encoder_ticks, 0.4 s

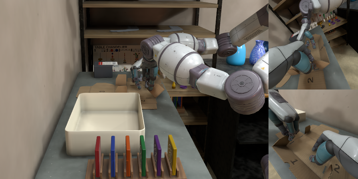R joints 52 40 -37 84 77 -60 -2, 745 -196 24, -20 37 -91, 88 47 0, 8, tips 21 39 153, 23 82 156, 9 54 93. L joints 62 21 -51 89 63 -70 -20, 704 -71 58, -5 -4 -100, -38 93 -2, 0, tips 21 -51 151, 25 -67 153, 9 -55 79. Torso joints 526. Base. Camera 650 1312 504, 9 -94 -32, -100 -10 1
2636,2498,1633,3006,2921,1360,2021,8,21,39,153,23,82,156,9,54,93,2754,2282,1472,3056,2767,1251,1821,0,21,-51,151,25,-67,153,9,-55,79,526,0,0,2048

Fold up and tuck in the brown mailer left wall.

2634,2495,1630,2996,2920,1362,2012,29,11,21,154,21,86,156,9,54,92,2753,2268,1469,2997,2756,1291,1771,0,25,-72,142,29,-45,143,9,-55,79,524,0,0,2048
